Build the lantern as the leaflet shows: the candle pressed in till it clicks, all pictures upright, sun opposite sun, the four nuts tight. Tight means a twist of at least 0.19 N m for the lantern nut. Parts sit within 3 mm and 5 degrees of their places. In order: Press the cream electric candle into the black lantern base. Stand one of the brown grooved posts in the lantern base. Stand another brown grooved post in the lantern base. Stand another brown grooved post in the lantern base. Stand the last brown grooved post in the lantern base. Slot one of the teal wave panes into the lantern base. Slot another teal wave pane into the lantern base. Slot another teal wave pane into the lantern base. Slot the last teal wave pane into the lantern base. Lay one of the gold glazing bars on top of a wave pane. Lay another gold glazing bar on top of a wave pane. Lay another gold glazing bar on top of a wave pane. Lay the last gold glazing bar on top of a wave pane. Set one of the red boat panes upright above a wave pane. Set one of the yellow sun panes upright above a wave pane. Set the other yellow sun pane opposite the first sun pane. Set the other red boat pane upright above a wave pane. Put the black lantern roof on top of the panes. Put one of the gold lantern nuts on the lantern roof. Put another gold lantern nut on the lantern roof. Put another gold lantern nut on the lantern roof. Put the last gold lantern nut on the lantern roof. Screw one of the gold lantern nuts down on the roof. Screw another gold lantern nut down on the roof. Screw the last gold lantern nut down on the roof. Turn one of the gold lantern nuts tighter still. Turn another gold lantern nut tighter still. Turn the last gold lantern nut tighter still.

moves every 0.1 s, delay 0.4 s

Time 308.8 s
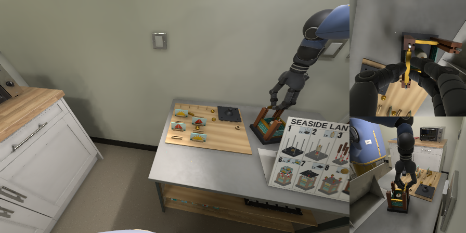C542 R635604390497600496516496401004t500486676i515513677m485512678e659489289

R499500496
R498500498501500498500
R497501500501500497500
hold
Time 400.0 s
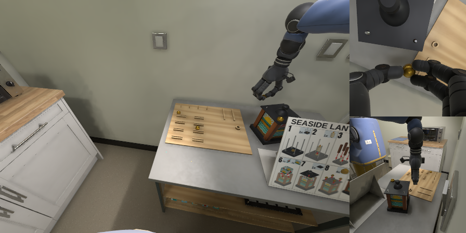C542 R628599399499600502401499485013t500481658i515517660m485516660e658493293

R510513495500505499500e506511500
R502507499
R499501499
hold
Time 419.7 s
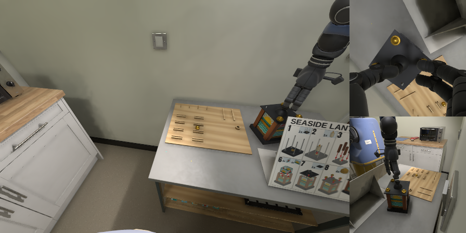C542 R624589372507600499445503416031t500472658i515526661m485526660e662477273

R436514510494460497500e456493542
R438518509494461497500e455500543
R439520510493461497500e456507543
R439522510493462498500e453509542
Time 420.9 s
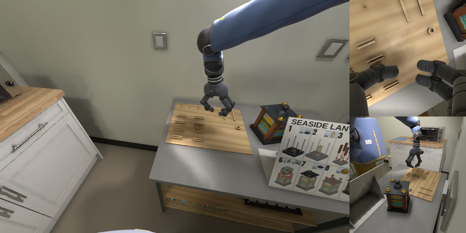C542 R553615384526597496584476452031t500472658i515526661m485526660e600475324

R490523500499494500500
R497513499
R499504500
R499500500
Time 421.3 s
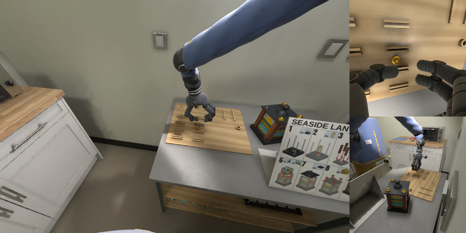C542 R539631387529595495594470482031t500472658i515526661m485526660e582484334

hold
hold
hold
hold
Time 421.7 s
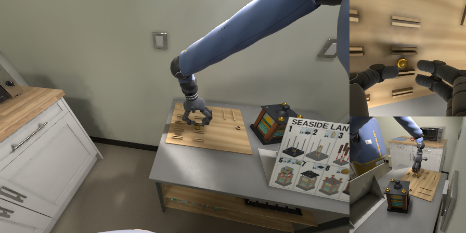C542 R538635387529595495594470484031t500472658i515526661m485526660e581487336

R500498499
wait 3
R499503499
R498508498
R498513498
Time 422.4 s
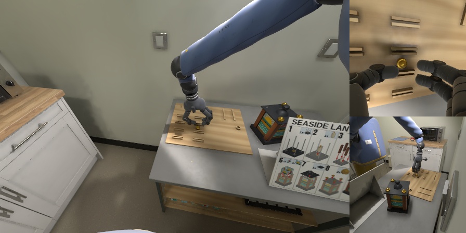C542 R538635387529596495594470484031t500472658i515526661m485526660e582487336

R499516499
R499515499
R499510499
R499504499
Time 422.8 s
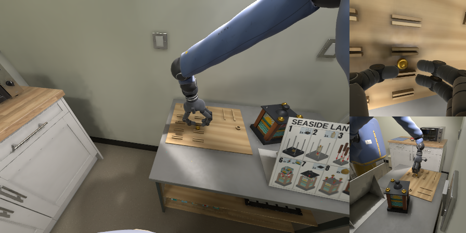C542 R538638387529596495594470484031t500472658i515526661m485526660e581489337

hold
hold
R502499499
R505499499
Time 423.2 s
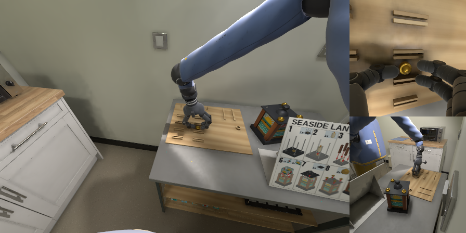C542 R538643386529596495594470483031t500472658i515526661m485526660e581492339

R507499498
R508499498t500501500
R509499498
R507499498
R504499498
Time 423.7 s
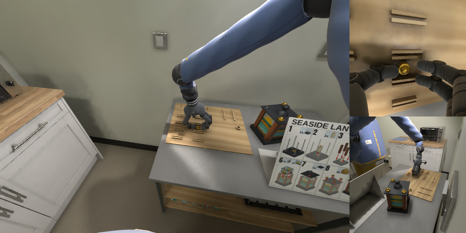C542 R540643386529596495594471484031t500472658i515526661m485526660e583492338

hold
hold
hold
R500499500
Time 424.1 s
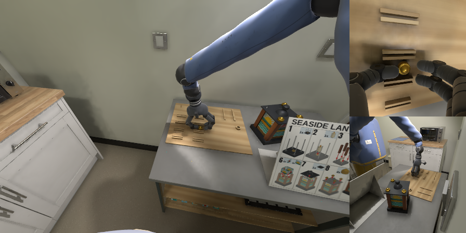C542 R543643386529596495594471483031t500473658i515526661m485526660e586492338

R502499500500499500500e508508502
R506499499e515512502
R509500498e515512502
R509499498e512507500
R507499498
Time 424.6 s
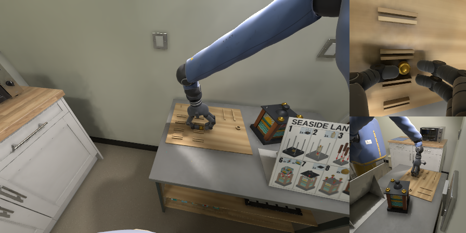C542 R544643386529596495594471484030t500473658i515526661m485526660e587492338

R504499498
hold
Rt500499501
R499499500
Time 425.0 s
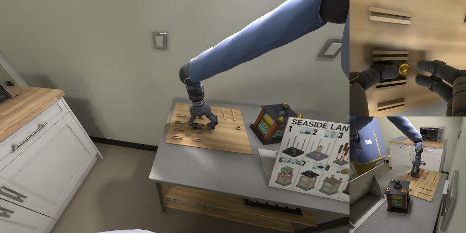C542 R547643385529596496594471484030t500473658i515526661m485526660e593494337

R499498500i500501500m500501500
R498495500t500499500
R497490501500501500500
R497483501500501501500
R498479500500500504500
